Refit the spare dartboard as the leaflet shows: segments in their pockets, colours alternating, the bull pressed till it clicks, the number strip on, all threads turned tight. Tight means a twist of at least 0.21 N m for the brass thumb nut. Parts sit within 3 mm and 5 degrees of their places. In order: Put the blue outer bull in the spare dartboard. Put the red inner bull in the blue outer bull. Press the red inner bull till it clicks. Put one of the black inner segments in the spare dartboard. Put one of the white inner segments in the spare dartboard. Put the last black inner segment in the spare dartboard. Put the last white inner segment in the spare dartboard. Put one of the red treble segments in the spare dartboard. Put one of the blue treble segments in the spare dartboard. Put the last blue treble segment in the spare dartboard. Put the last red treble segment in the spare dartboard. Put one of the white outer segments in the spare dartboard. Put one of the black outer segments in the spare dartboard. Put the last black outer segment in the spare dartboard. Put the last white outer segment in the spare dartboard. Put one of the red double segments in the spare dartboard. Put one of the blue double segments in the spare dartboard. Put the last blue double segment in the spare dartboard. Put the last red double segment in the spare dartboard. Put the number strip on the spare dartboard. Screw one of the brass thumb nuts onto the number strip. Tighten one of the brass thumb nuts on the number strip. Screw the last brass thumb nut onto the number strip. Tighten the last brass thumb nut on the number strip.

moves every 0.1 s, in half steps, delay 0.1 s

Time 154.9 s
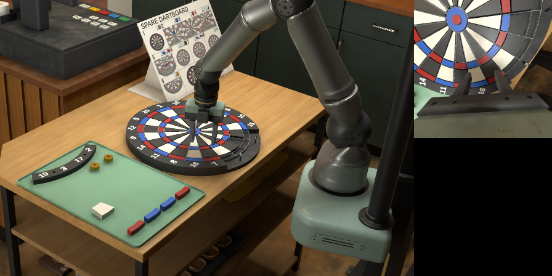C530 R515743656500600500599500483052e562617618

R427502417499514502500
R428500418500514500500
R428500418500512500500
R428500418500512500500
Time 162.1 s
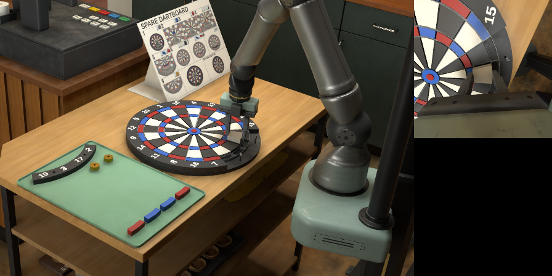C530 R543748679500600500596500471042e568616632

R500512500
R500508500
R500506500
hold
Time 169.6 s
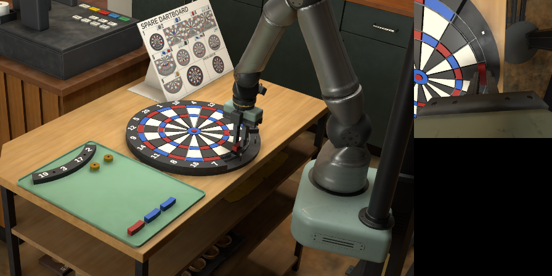C530 R545747665500600500583500444015e571613623

R499514497
R501514498
R502510501
R500508500
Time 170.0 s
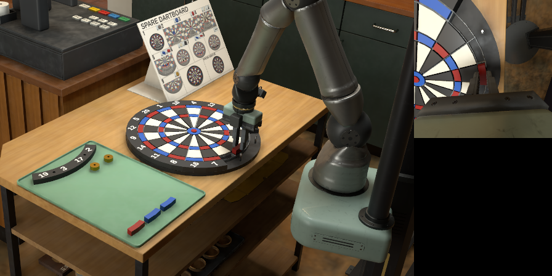C530 R545749665500600500582500443015e569614623

R498508499
hold
hold
hold
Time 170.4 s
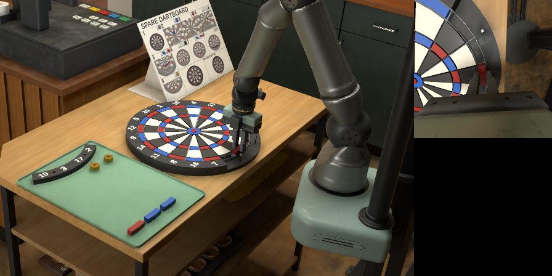C530 R545751665500600500582500443015e567614624

R500500500500500500510
R500500500500500500506
hold
hold
R500492500
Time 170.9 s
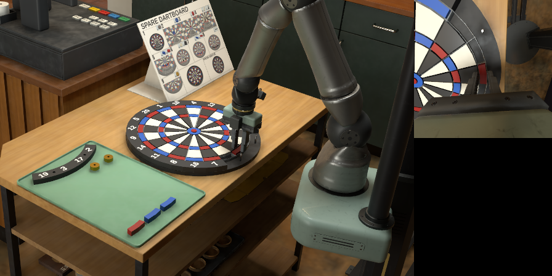C530 R545751665500600500582500443021e567614624

R498478499
R490468487500500500504
R477466466
R462474447
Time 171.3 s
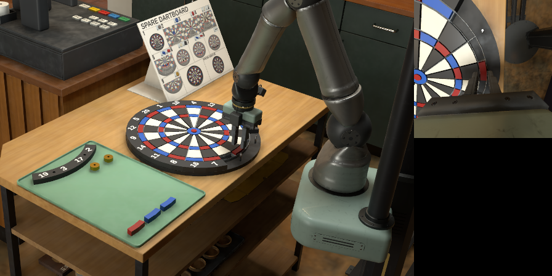C530 R544747664500600500582500443026e571612622

R449486431
R440494420
R440498416
R440500416
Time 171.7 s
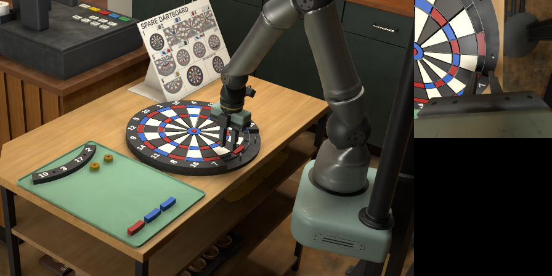C530 R534743650500600500582500443025e573611613

R438500415
R438500415
R440500416
R440502416
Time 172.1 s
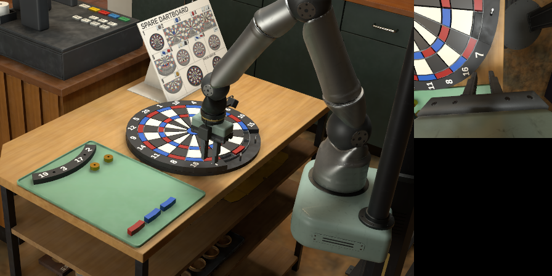C530 R520743631501600500582500443025e569613603

R440500416
R439500418
R439502418
R444506422e476528453
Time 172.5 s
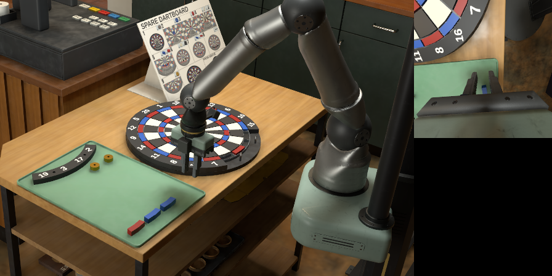C530 R507743612501600500582500443025e565617594

R451514431
R463524449
R476532470
R487532484499498502500
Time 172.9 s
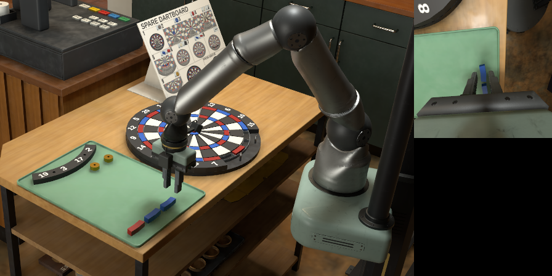C530 R496746598501600500582500443025e559623585

R494524493
R498514499
hold
hold
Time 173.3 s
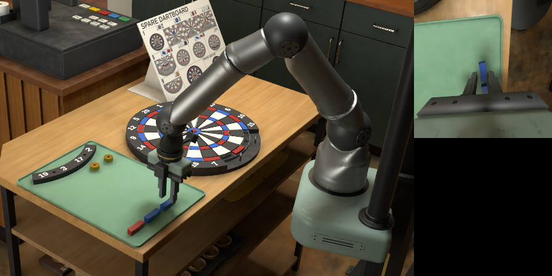C530 R494751595500600500582500443025e555627583

hold
hold
R503508499
R503514499
R502514501
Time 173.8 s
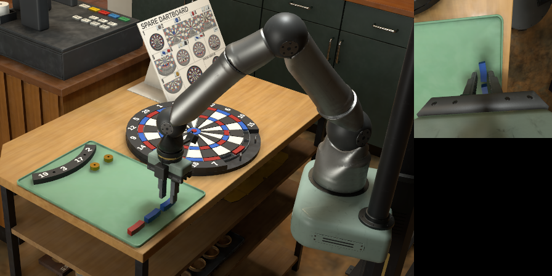C530 R494752595500600500582500443025e555627583

R500510500
R500506500
R500504500
hold
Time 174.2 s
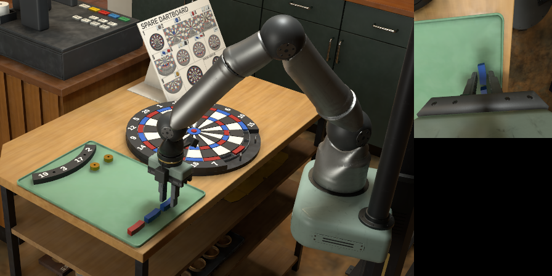C530 R495754595500600500582500443025e554628583

hold
R500500500500500500475
hold
hold
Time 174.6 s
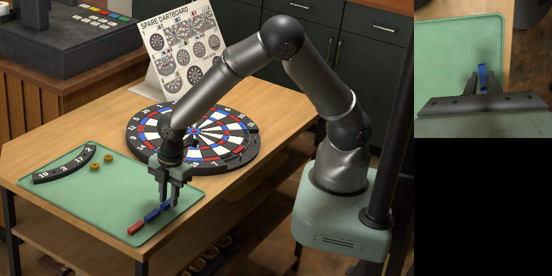C530 R495755595500600500582500443024e553628583

hold
R500498500
R500486500
R501470503
R510456513500502500500
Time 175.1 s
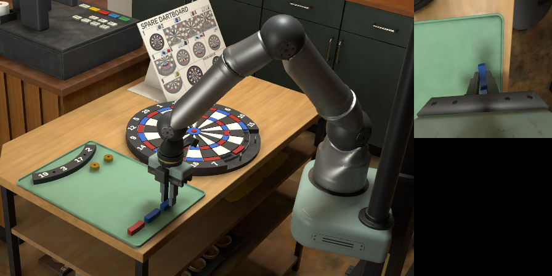C530 R495753595500600500582500443015e554627583

R521448528500506500500
R535456552500510500500
R549472573501510498500
R557486585501512498500
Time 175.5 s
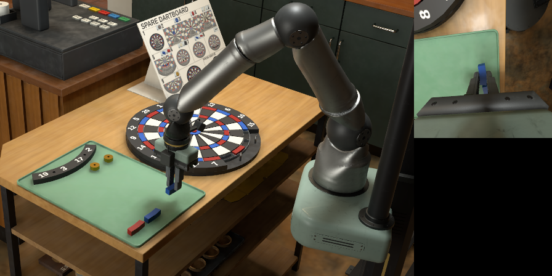C530 R499743602499600500580500440015e562621587

R559496586500512500500
R557500585500510500500
R557500585501512498500
R560500584501512498500
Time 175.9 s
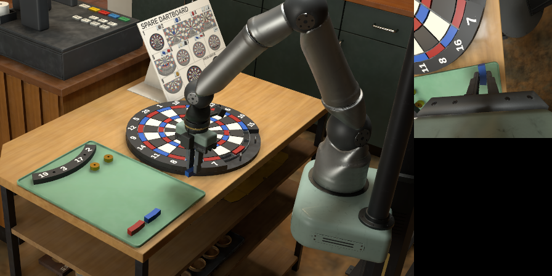C530 R512742621500600500575500433015e567615597

R560500584500512500500
R559500586500512500500
R557500585501512498500
R552502576501512498500
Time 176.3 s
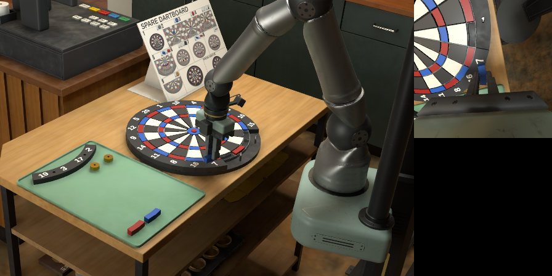C530 R525742639500600500568500427015e571612606

R543504564500510500500
R531514546502508501500
R522524531502508501500
R509524515
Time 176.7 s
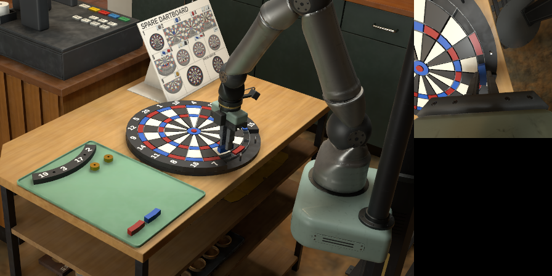C530 R534742653500600500563500422015e570612613

R503518503
hold
R500502500
hold
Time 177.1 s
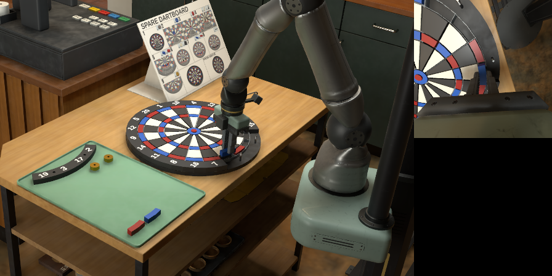C530 R536747655500600500560500420015e567614614

hold
R498506499
R498512499
R500514500
R501512498
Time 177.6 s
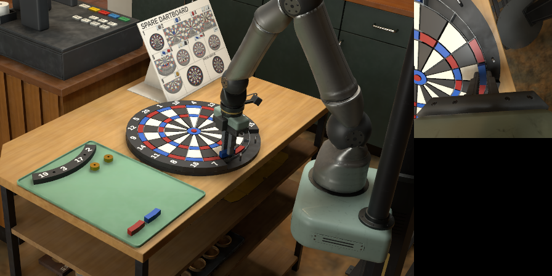C530 R536748655500600500561500420015e566614615

R500508500
R500506500
R500504500
hold
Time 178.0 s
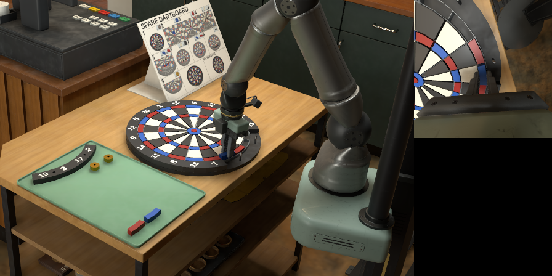C530 R536750655500600500561500420015e564615616

hold
R500500500500500500510
R500500500500500500506
hold
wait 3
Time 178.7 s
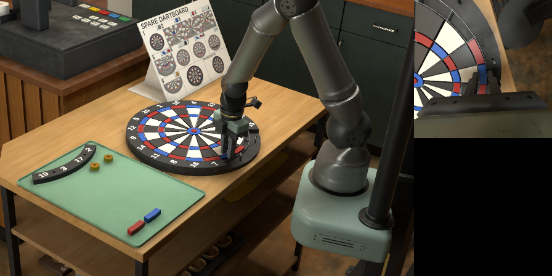C530 R536751655500600500561500420021e564615616

R500498500
R499486497
R494472493500500500504
R484466476500498500500
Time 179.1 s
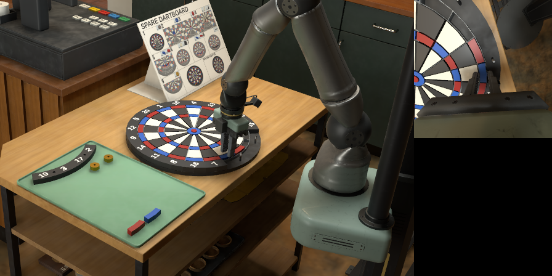C530 R536749655500600500560500420021e565615615

R469468456501496498500
R454478435501492498500
R444490418500490500500
R440498411498490499500
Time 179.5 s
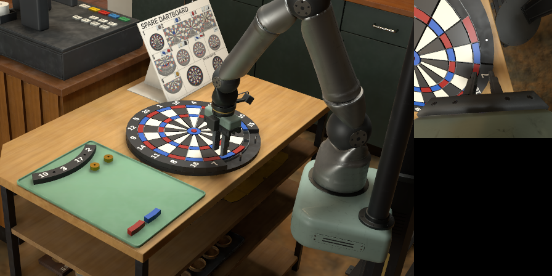C530 R528743644500600501564500423025e570613608

R440500411498490499500
R439502413499490502500
R440500411499490502500
R438500411500490500500
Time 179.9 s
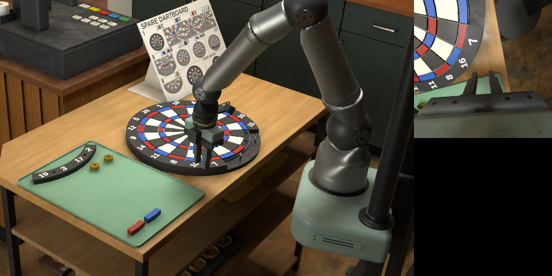C530 R514743624500600500570500428025e567615599

R440500411500490500500
R439500413500492500500
R439500413499492502500
R440502411499490502500
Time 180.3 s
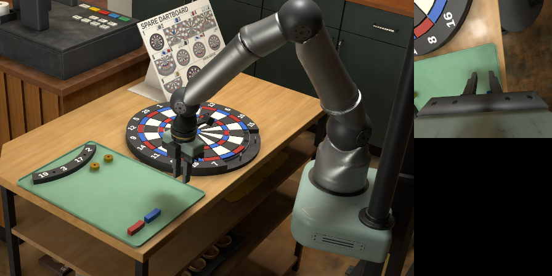C530 R501743605501600501574500433025e563619589

R441502414498490499500
R448510424498490499500
R457518438499490502500
R470528457499492502500
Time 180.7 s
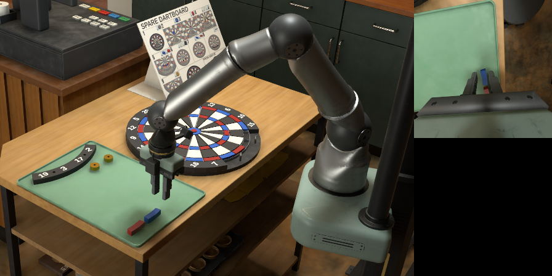C530 R489744587501600500579500439025e557626580

R480534474500494500500
R489530489
R498520495
R500508500
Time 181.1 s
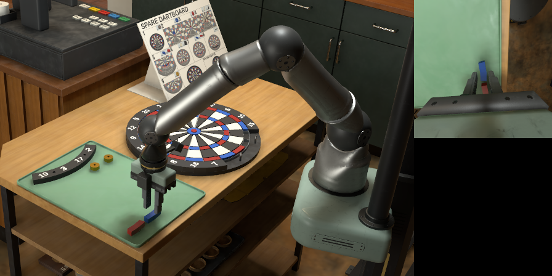C530 R485751582501600500581500442025e552632576

hold
hold
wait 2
R502508501500498500500
R502514501500496500500
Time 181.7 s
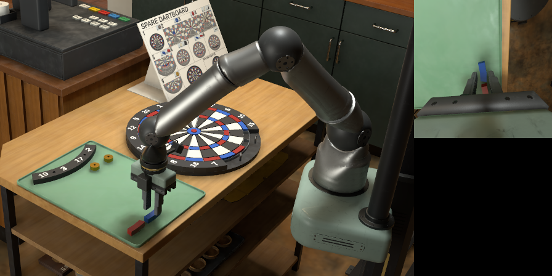C530 R485751582500600500581500442025e552632576

R502514501
R500510500
R500508500
hold
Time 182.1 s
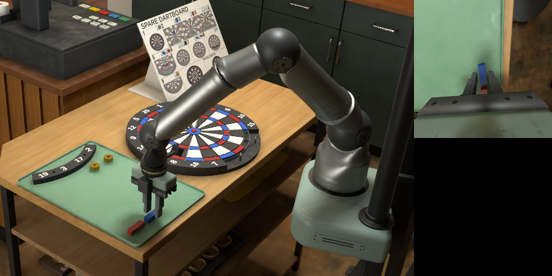C530 R485754582500600500582500443025e551633576

hold
R500500500500500500475
hold
hold
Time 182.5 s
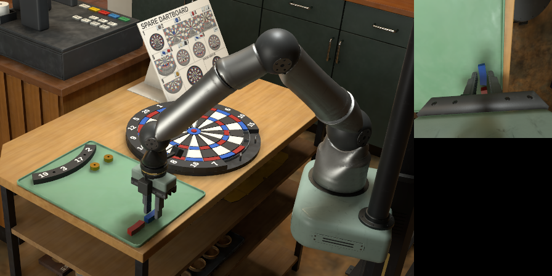C530 R485754582500600500582500443015e551634576

hold
R500498500
R500486500
R502470501
R511454515500498500500
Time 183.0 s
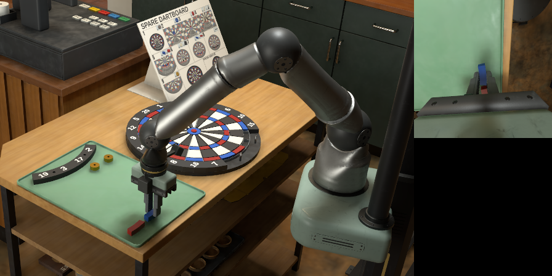C530 R485752582500600500582500443015e551633577

R523448534500496500500
R540456558500494500500
R555472580500492500500
R561488591500492500500e530464543
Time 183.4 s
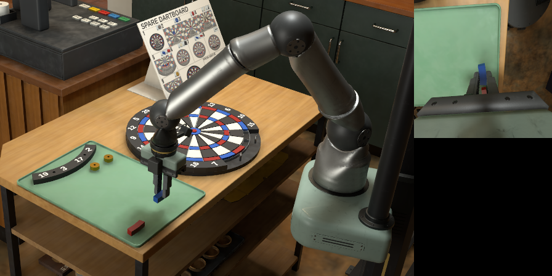C530 R492743591500600500584500446015e558625582

R563496592501492498500
R564500590501492498500
R563500592500492500500
R561500591500492500500
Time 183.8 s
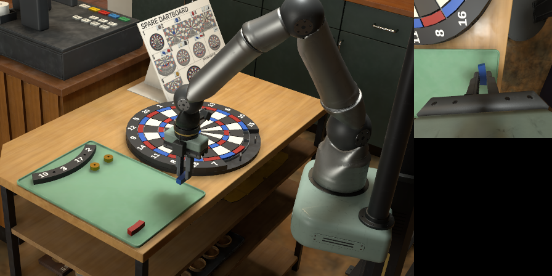C530 R506742612500600500588500452015e564618592

R561500591501492498500
R563500592501492498500
R563500592500494500500
R563500592500494500500
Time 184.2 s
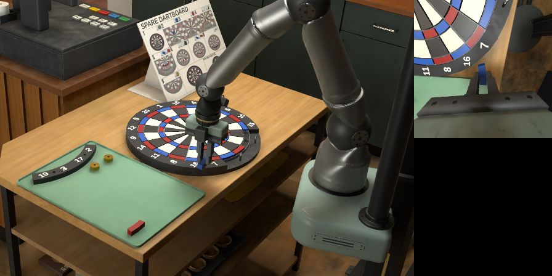C530 R520742632500600500590500457015e569613603

R563500592501492498500
R563500592503492499500
R562500589502492501500
R562500589500492500500
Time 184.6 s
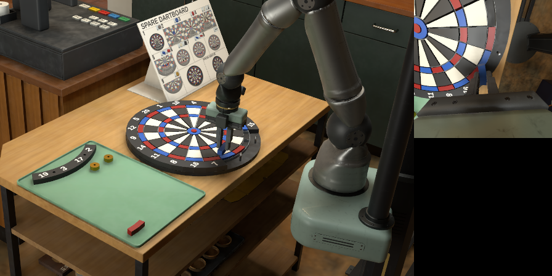C530 R534742652500600500593500463015e573611613

R561500591500492500500
R554502582501492498500
R547504568501492498500
R535514550500494500500
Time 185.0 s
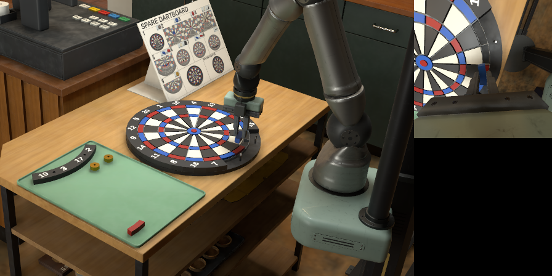C530 R545742669500600500595500468015e575611623

R523524534500496500500
R510524517
R502518505
R500510500
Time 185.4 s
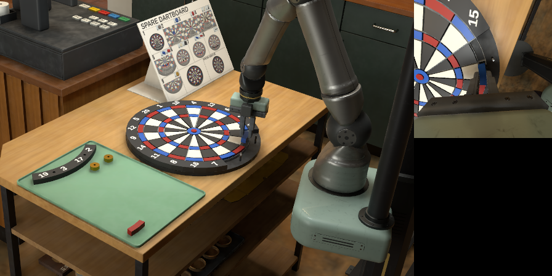C530 R551746677500600500596500471015e572613630

hold
hold
R501506498
R501512498
R503512499
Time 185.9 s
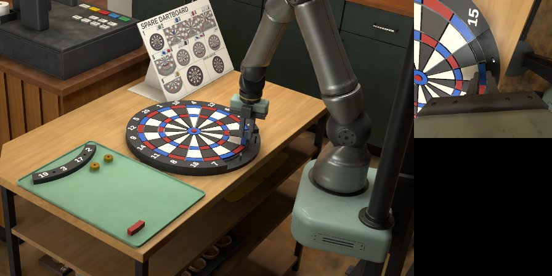C530 R551748677500600500596500471015e571614631

R503510499
R500510500
R498508499
hold
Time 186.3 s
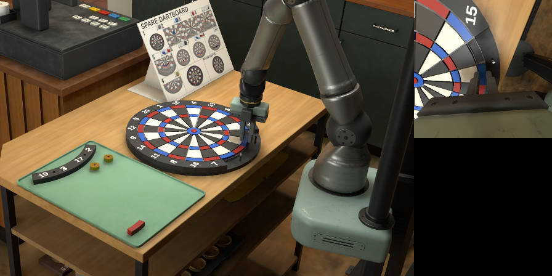C530 R551750677500600500596500471015e569615632

hold
hold
R500500500500500500510
R500500500500500500506
hold
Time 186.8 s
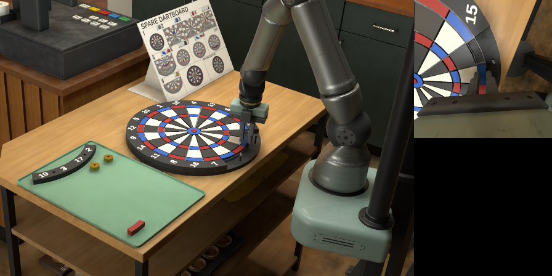C530 R551751677500600500596500471020e569615632

hold
R500498500
R500486500
R496472494500500500504
